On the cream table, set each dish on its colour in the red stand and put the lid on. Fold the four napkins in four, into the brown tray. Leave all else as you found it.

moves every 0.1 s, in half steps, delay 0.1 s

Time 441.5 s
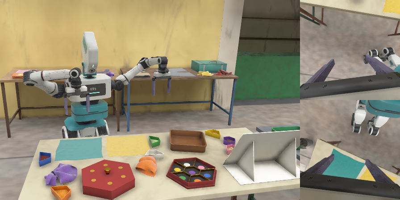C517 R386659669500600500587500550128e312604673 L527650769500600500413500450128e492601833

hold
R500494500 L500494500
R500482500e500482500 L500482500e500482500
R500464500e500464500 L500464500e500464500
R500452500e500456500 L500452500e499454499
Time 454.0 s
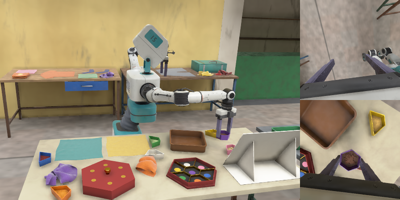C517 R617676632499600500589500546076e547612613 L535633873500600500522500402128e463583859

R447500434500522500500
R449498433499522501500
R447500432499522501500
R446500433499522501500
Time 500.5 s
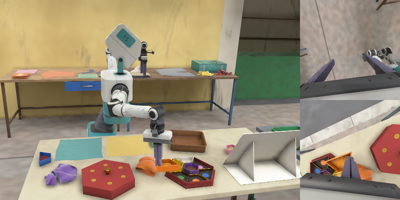C517 R528673540507600498405508529002e470620592 L497633865500600500522500402128e425583851

B560500500
B555500501
B546500501
B535500500
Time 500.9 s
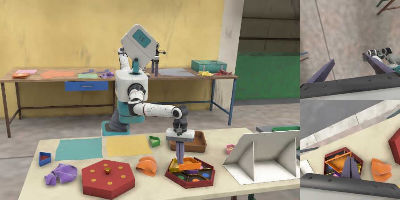C517 R551673545507600498405507529002e494620597 L519633870500600500522500402128e449583856

B523500500
B510500500
hold
hold
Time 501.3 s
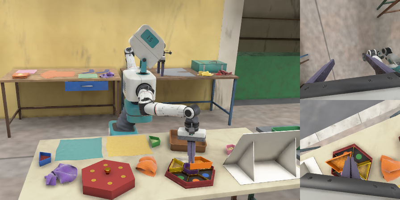C517 R559673546507600498405507529002e500620599 L527633872500600500522500402128e455583857

hold
hold
hold
hold
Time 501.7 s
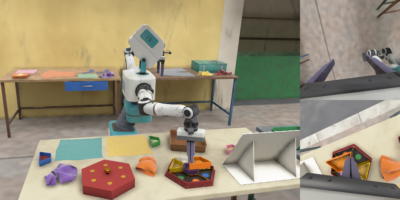C517 R558673546507600498405508529002e500620599 L527633872500600500522500402128e455583857

R500506500
R500514500
R497524500
R497534500
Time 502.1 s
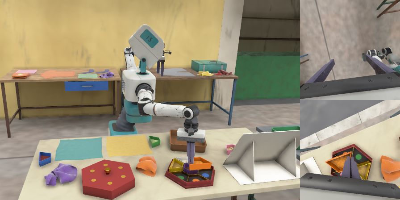C517 R558675546507600498405508529002e499620599 L527633872500600500522500402128e455583857

R497538500
R497536500
R500528500499500499500
R500518500
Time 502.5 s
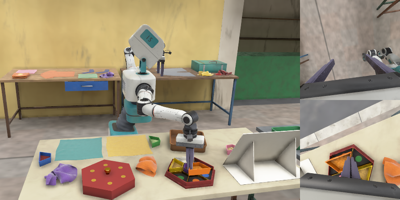C517 R558683546507600498405508529002e497621599 L527633872500600500522500402128e455583857

hold
hold
hold
R500502500
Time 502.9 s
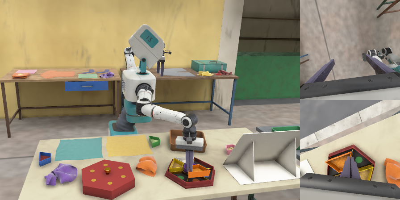C517 R558685546508600498405508529002e497621599 L527633872500600500522500402128e455583857

R500506497
R500510497
R500512497
R499514499
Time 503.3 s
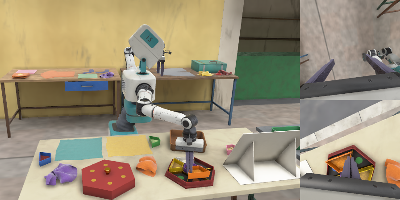C517 R558687546508600498405508529002e497621599 L527633872500600500522500402128e455583857

R499514499
R499514499
R500514500
R501514501
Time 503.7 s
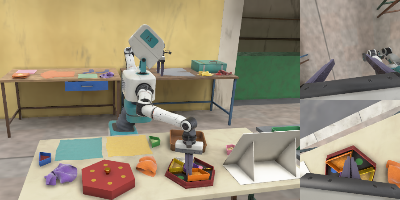C517 R557690545508600498405508529002e497621599 L527633872500600500522500402128e455583857

R500514500
R499514499
R500514500
R500510500
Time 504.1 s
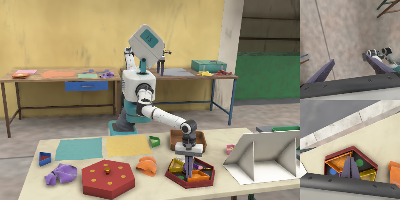C517 R557693545508600498405508529002e497622599 L527633872500600500522500402128e455583857

R500504500
R500502500
hold
hold
R500500500500500500512
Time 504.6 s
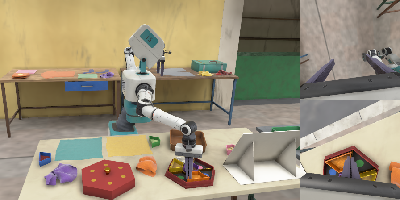C517 R558694546508600498405508529002e497622599 L527633872500600500522500402128e455583857

hold
hold
hold
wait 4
R500492500
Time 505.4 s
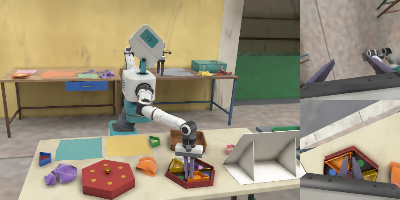C517 R558694546508600498405508529014e497622599 L527633872500600500522500402128e455583857

R500482500
R500468500
R500458500e501504499
R500452503e501502499
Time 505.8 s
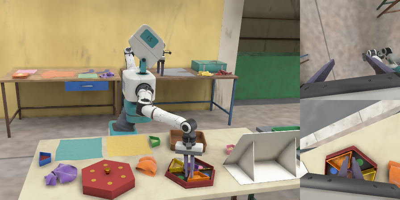C517 R557689546508600498405508529014e497622599 L527633872500600500522500402128e455583857

R502454511
R503464533500496503500
R508474555500494503503
R508486577500492500500
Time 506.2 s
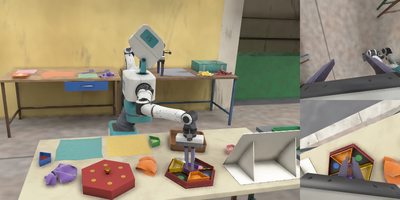C517 R558680551507600498404508527014e494620599 L527633872500600500522500402128e455583857

R508494591500488500500
R511498597503488500500e466500504
R513498600503488500505e476504503
R512498601503488500500e479504503
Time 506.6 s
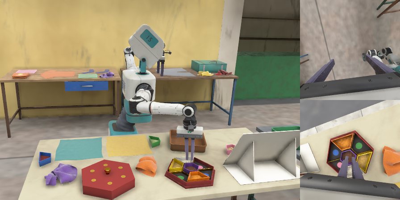C517 R560678570507600498402508519014e485620600 L527633872500600500522500402128e455583857

R510496599503488500506e486502502
R512496598503488500500e493500501
R513498600503488500500e500500500
R513498600503488500500e511504498
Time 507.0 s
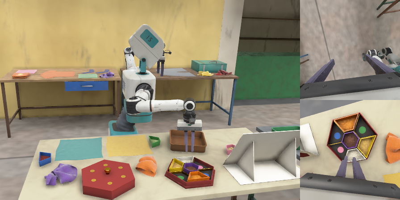C517 R563677592508600498401508510020e483620600 L527633872500600500522500402128e455583857

R512498598501488501503e516506496
R512498598500488500500
R510498599501488501500
R512496598503488500500
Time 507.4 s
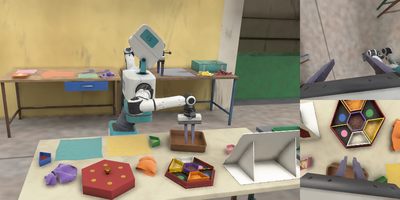C517 R565677614508600499400508501023e488620599 L527633872500600500522500402128e455583857

R511498597503488500500
R512498598503488500500
R512498598503488500503
R512496598500488500500
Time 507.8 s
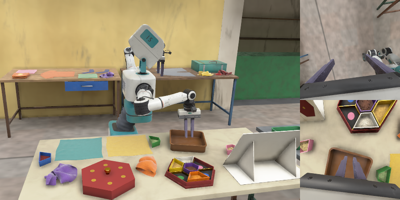C517 R568676635507600500401507492023e500621599 L527633872500600500522500402128e455583857

R511496597500488500505
R509498592503488500500
R510498584503490500500
R508498564501492501500
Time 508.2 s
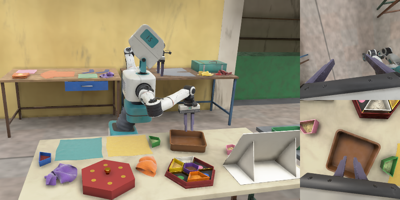C517 R570676656507600501402508483028e518623601 L527633872500600500522500402128e455583857

R506498541
R501500518501498499500
hold
hold
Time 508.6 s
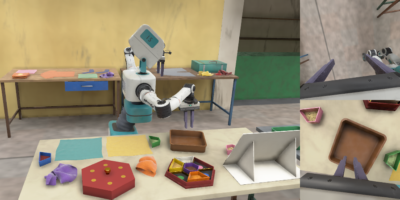C517 R571675664508600501402508480028e523624603 L527633872500600500522500402128e455583857

R501500499
B499500500
B493500500
B481500500
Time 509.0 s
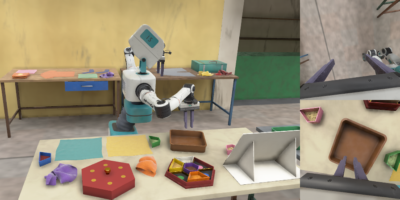C517 R570675664508600502402508480028e522624602 L526633872500600500522500402128e454583857

B468500501
B457500501
R497498500500500500500 B448500501
B442500500
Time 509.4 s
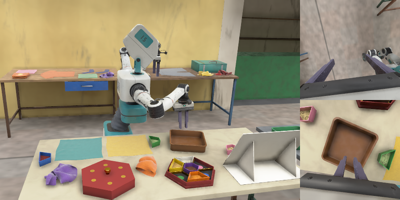C517 R556675660507600502402508480028e505624599 L511633868500600500522500403128e436583853

B438500501
R500500500 B438500501
B441500501
B446500501
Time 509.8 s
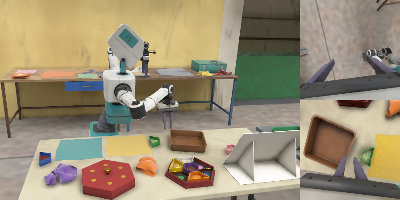C517 R529675655507600502402508480028e479624593 L484633862500600500522500403128e410583847

B454500501
B465500500
B477500500
B490500500
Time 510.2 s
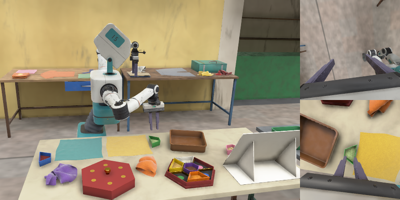C517 R511675650508600502402508480028e463624589 L466633858500600500523500403128e393583843

hold
hold
R500508500 B499500500
R497514500
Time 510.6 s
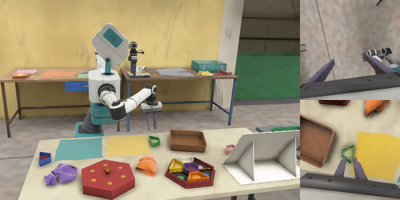C517 R510676650507600502402507480028e463624589 L465633858500600500523500403128e393583843

R496526498
R497538500
R497544500
R494542500
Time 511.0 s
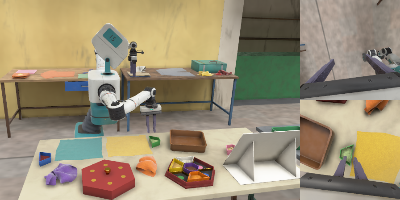C517 R509682650507600502402507480028e461624588 L464633858500600500523500403128e393583843

R496530498
R499518499
R500508500
hold
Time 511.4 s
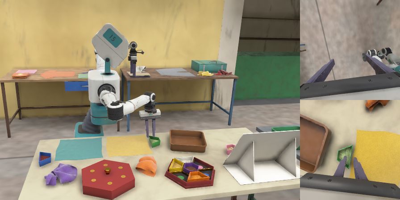C517 R508688650507600502402507480028e460624588 L464633858500600500523500403128e393583843

hold
R500504500
R500508500
R500516500499500499500
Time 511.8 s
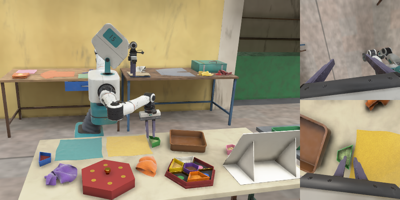C517 R508689650507600502402507480028e459624588 L464633858500600500523500403128e393583843

R497520500
R497522500
R500522500501500499500
R500516500
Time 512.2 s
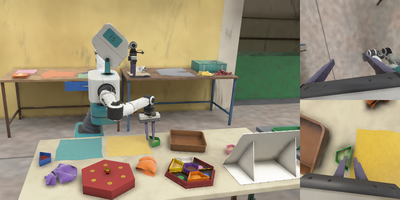C517 R508694650508600501402508480028e459625588 L464633858500600500523500403128e393583843

R500510500
hold
R500502500
hold
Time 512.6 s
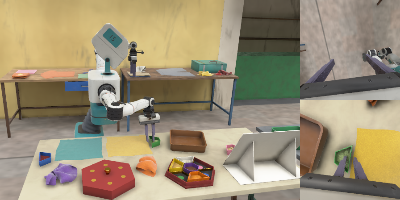C517 R508695650508600502402509480028e459625588 L464633858500600500523500403128e393583843

hold
R500500500500500500492
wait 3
R500500500500500500492
R500500500500500500492
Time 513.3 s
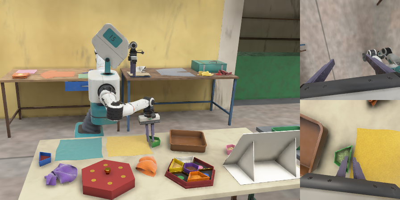C517 R508695650508600502402509480017e459625588 L464633858500600500523500403128e393583843

R500500500500500500492
R500498500500500500495
R500498500500500500497
R501500499500500500497
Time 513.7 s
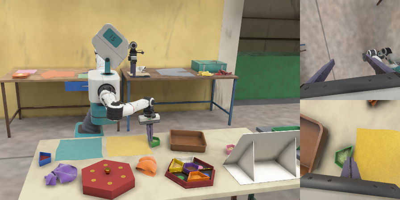C517 R508695650508600502402509480003e459625588 L464633858500600500523500403128e393583843

hold
R500500500
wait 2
R500492500
R500484500
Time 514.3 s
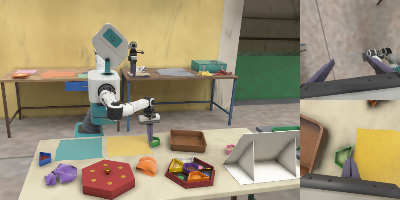C517 R508695650508600502402508480002e459625588 L464633858500600500523500403128e393583843

R500470500
R499458501
R499450501
R500448500
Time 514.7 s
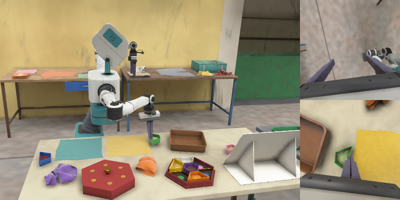C517 R508688650508600502402509480002e459624588 L464633858500600500523500403128e393583843

R501446499
R500448497
R501458486499498501500
R503470470499496501500
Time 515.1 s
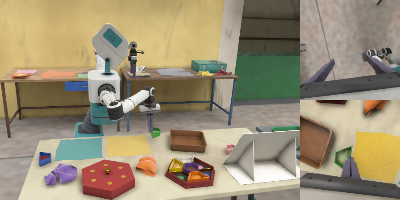C517 R508676649508600502402509480002e460623588 L464633858500600500523500403128e393583843

R503482451500494500500
R504492434500492500500
R504500425500490500500
R506502424500488500500e442494491
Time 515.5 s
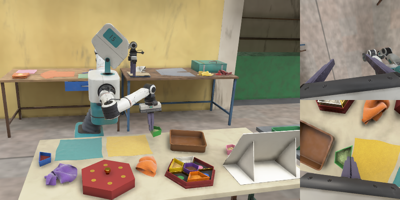C517 R509673635508600502404508473002e448621585 L464633858500600500523500403128e393583843

R507502422499488499500e452498495
R507500422499488499500
R506500424499488499500
R506500424497490500500
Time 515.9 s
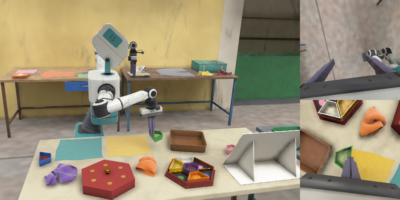C517 R510673620508600503406508466002e438620585 L464633858500600500523500403128e393583843

R506500424497490500500
R504502422500488500500
R504502422500488500500
R506500424499488499500e492506500
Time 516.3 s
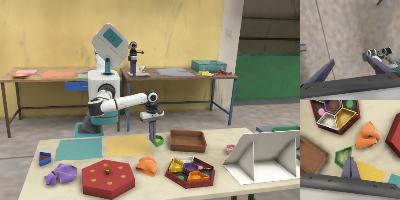C517 R511674603507600504410508458002e434619585 L464633858500600500523500403128e393583843

R507500422499488499500
R507500422497490500500
R506502424499490501500
R506500424500488500500
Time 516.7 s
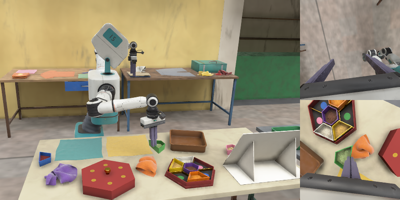C517 R513674586507600504414508450002e435619585 L464633858500600500523500403128e393583843

R506500424499488499500
R506500424497488500500
R506502424497488500500
R506502424499490499500
